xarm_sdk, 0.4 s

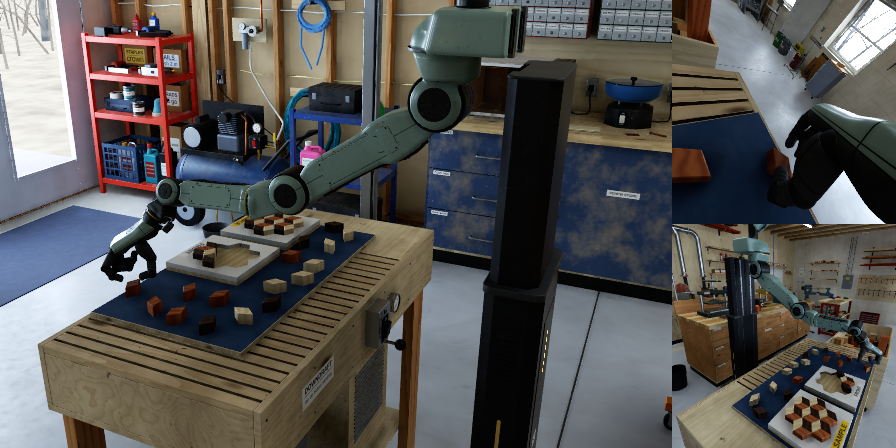R 845 105 51, 0 0 -100, 84 54 0, 21, tips 22 28 129, 22 85 131, 8 52 90, -13 48 79. Base. Camera -304 1361 827, 39 -85 -36, -91 -41 0
arm.set_servo_cartesian([844.9, 105.0, 51.5, -179.9, 0.1, 122.9])
arm.set_gripper_position(156)
arm.move_thumb(22.0, 28.2, 129.0)
arm.move_index(22.4, 84.6, 130.7)
arm.move_middle(7.7, 52.5, 89.5)
arm.move_ring(-13.3, 48.2, 79.4)
base.move(0.0, 0.0, 0.0)

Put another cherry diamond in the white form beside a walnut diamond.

arm.set_servo_cartesian([845.9, 104.1, 38.1, -180.2, -0.2, 123.4])
arm.set_gripper_position(118)
arm.move_thumb(23.0, 32.6, 128.0)
arm.move_index(23.4, 80.2, 129.7)
arm.move_middle(7.7, 52.5, 86.5)
arm.move_ring(-13.3, 49.2, 77.4)
